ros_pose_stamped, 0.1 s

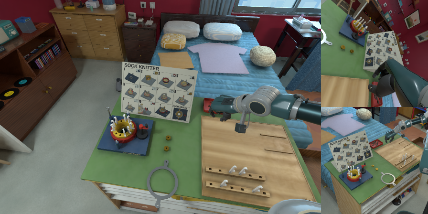R 444 -405 223, 16 -23 -96, 83 55 0, 10, tips 15 29 125, 15 65 125, 7 43 75, -10 40 66, -22 39 59. Base. Head -20 47. Camera 127 -33 745, 64 -23 -73, -34 -94 0
pose: {position: {x: 0.4436, y: -0.4046, z: 0.2232}, orientation: {x: 0.469, y: 0.872, z: -0.064, w: 0.124}}
gripper: {position: 0.0102}
thumb: {thumb_x: 0.0152, thumb_y: 0.0288, thumb_z: 0.1247}
index: {index_x: 0.0150, index_y: 0.0647, index_z: 0.1252}
middle: {middle_x: 0.0067, middle_y: 0.0432, middle_z: 0.0745}
ring: {ring_x: -0.0098, ring_y: 0.0400, ring_z: 0.0658}
little: {little_x: -0.0217, little_y: 0.0395, little_z: 0.0592}
base: {forward: 0.0000, left: 0.0000, turn_left: 0.000}
head: {pan: -0.349, tilt: 0.821}

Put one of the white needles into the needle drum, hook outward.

pose: {position: {x: 0.3854, y: -0.3868, z: 0.2043}, orientation: {x: 0.401, y: 0.911, z: -0.037, w: 0.086}}
gripper: {position: 0.0105}
thumb: {thumb_x: 0.0153, thumb_y: 0.0286, thumb_z: 0.1248}
index: {index_x: 0.0151, index_y: 0.0649, index_z: 0.1254}
middle: {middle_x: 0.0066, middle_y: 0.0433, middle_z: 0.0747}
ring: {ring_x: -0.0099, ring_y: 0.0400, ring_z: 0.0658}
little: {little_x: -0.0213, little_y: 0.0390, little_z: 0.0593}
